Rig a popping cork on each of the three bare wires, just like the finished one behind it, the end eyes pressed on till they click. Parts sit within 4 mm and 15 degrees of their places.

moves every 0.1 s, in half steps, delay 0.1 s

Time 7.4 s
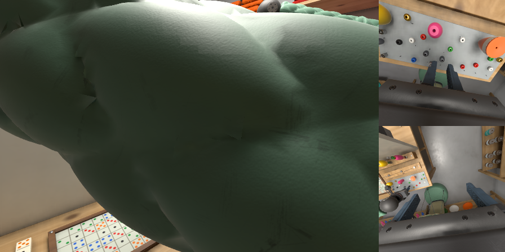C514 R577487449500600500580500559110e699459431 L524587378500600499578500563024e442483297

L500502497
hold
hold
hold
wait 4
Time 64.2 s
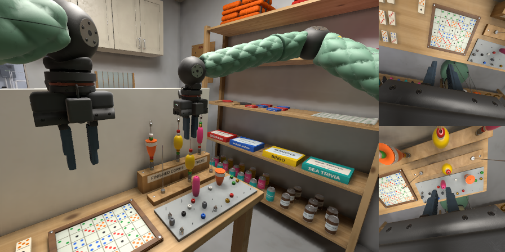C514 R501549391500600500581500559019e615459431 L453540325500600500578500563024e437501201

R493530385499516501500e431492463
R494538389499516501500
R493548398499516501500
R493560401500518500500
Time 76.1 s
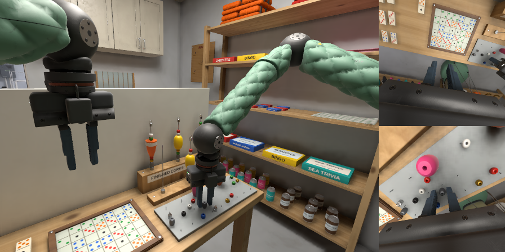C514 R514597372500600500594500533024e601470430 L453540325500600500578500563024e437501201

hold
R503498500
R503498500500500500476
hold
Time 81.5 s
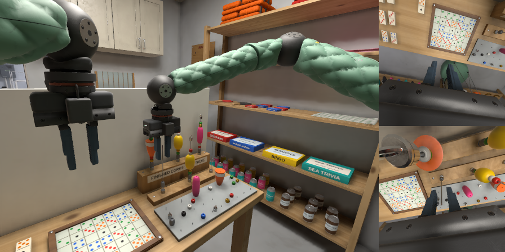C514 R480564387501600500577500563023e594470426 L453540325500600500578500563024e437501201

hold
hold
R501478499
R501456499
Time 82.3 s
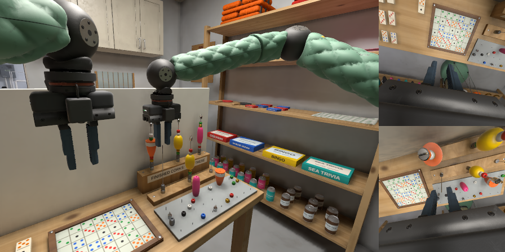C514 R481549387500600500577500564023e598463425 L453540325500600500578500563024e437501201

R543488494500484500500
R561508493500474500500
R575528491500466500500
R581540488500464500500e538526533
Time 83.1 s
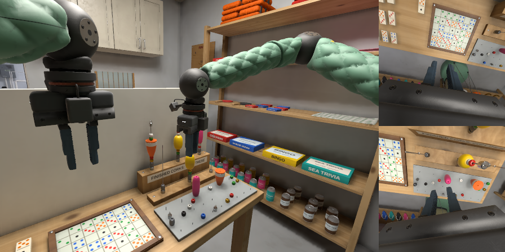C514 R507561383500600500542500591023e616469436 L453540325500600500578500563024e437501201

R574558489500460500500
R571556489500460500500
R571558489500462500500
R571560489499462499500e523542525
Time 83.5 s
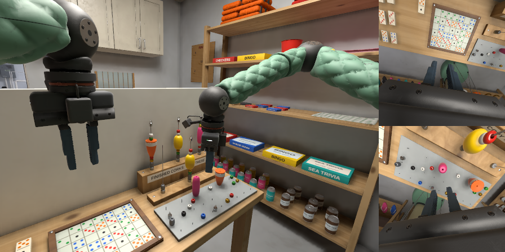C514 R523575381499600500512500599023e624476442 L453540325500600500578500563024e437501201

R560554491500466500500e518534519
R551550491500470500500
R540542493500480500500
R531536496500490500500
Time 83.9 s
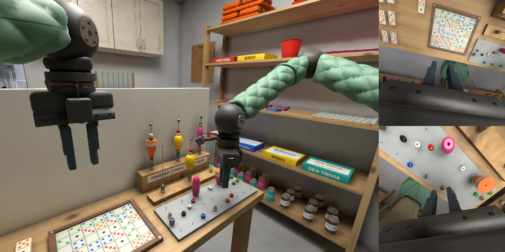C514 R532584379500600500494500600023e629481446 L453540325500600500578500563024e437501201

R519528497
R510520496
R504508499
hold
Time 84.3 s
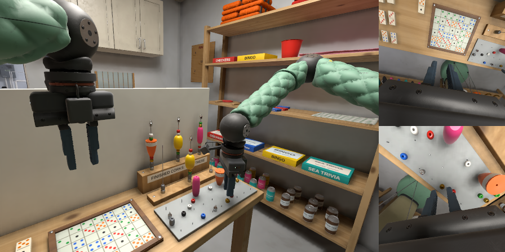C514 R534589379500600500493500600023e629484447 L453540325500600500578500563024e437501201

hold
R503512500
R504526502e482520501
R504534502e480522502
R503530500e483520502
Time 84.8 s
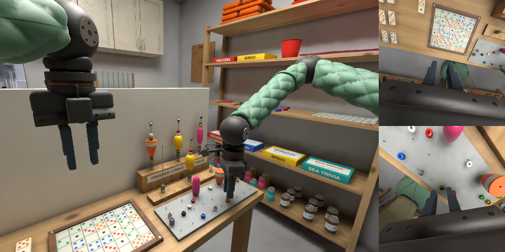C514 R534593379500600500493500600023e627486447 L453540325500600500578500563024e437501201

R503524497
R503516497
R503506500
hold
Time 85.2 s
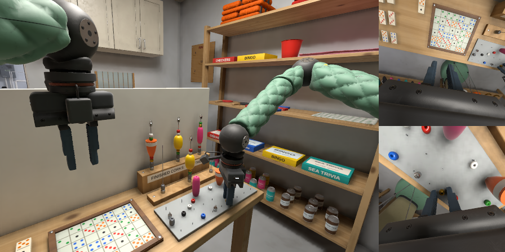C514 R534598379500600500493500600023e626488448 L453540325500600500578500563024e437501201

hold
R503498500500500500477
hold
hold
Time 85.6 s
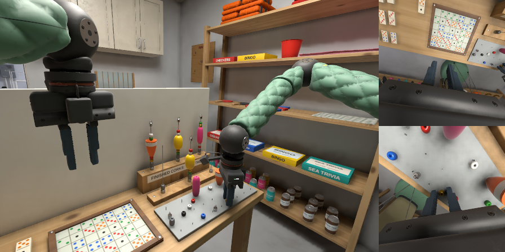C514 R534598379500600500493500600012e626488448 L453540325500600500578500563024e437501201

hold
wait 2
R501482499
R499466499
R490448501500508500500
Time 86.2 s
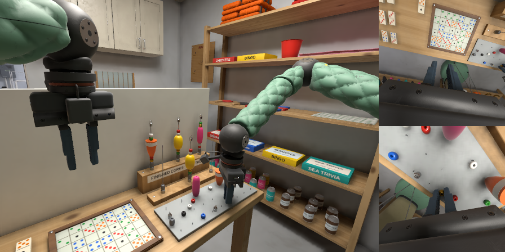C514 R534595379500600500493500600012e627487447 L453540325500600500578500563024e437501201

R476438503500516500500
R459428505500526500500e481466482
R447424507500534500500e471462477
R440422509500538500500e467464476
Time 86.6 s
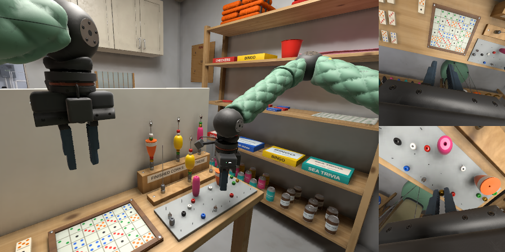C514 R526582380500600500509500600012e625479444 L453540325500600500578500563024e437501201

R437426508500538500500e463472477
R437430508500538500500e462474476
R436430510501538501500e460472474
R432430511501538501500e456472472
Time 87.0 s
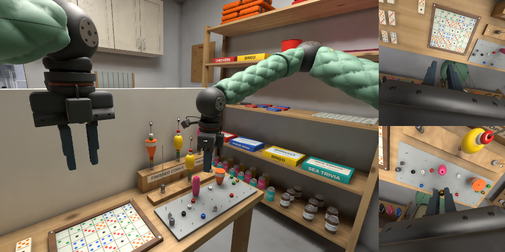C514 R513567382500600500536500593012e619472439 L453540325500600500578500563024e437501201

R430432509499536501500e453476472
R430434509500538500500
R432436511501538501500
R430440509501536501500
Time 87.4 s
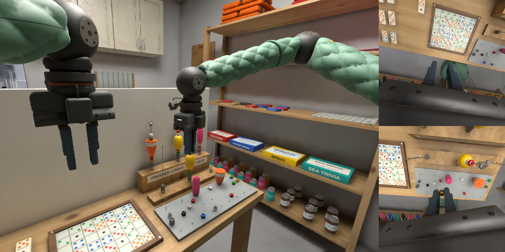C514 R498554385501600500560500580012e610465432 L453540325500600500578500563024e437501201

R432444511501534501500
R436454510500530500500e445490466
R444466507500524500500
R459484505500514503500
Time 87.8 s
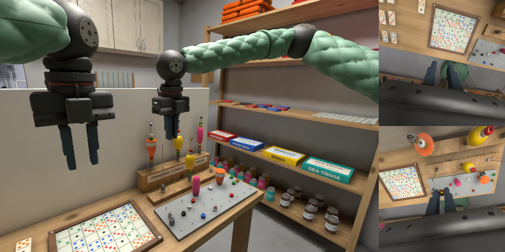C514 R484545386501600500576499565012e602462426 L453540325500600500578500563024e437501201

R469500504500506503500
R486510505
R496514501
hold
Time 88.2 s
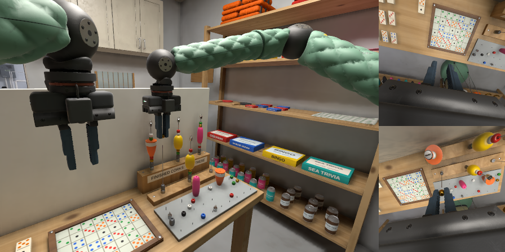C514 R480547387500600500577500563012e598464425 L453540325500600500578500563024e437501201

hold
R504496499
hold
R503500500
R503510500
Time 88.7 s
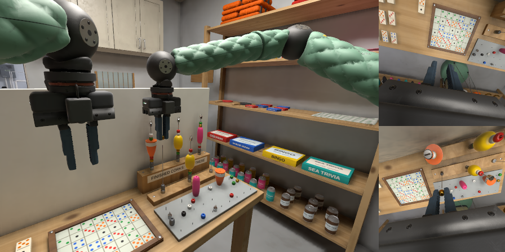C514 R480547387500600500577500563012e598464425 L453540325500600500578500563024e437501201

R504520499
R504522499
R504518499e482514498
R503518500
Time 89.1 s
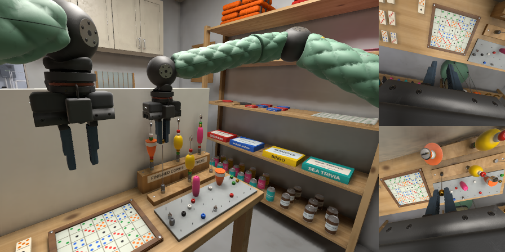C514 R480551387500600500577500563012e597466426 L453540325500600500578500563024e437501201

R504520499
R504532499
R503542500
R503542500
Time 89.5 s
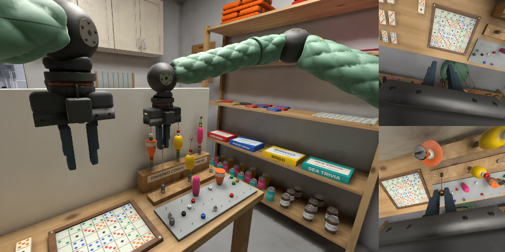C514 R480557387500600500577500563012e596469427 L453540325500600500578500563024e437501201

R501532499e477522499
R503518497
R504504499
hold
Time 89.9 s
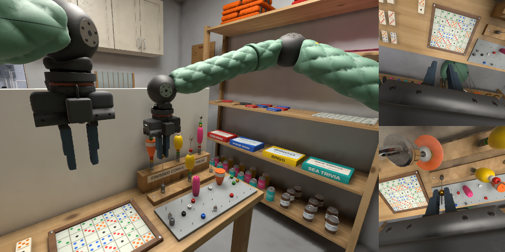C514 R480564387500600500577500563012e595470427 L453540325500600500578500563024e437501201

hold
R503498500500500500510
hold
hold
hold
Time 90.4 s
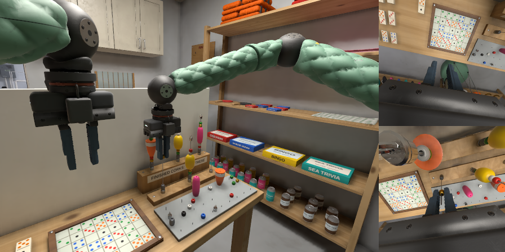C514 R480564387500600500577500563012e595470427 L453540325500600500578500563024e437501201

hold
hold
hold
hold
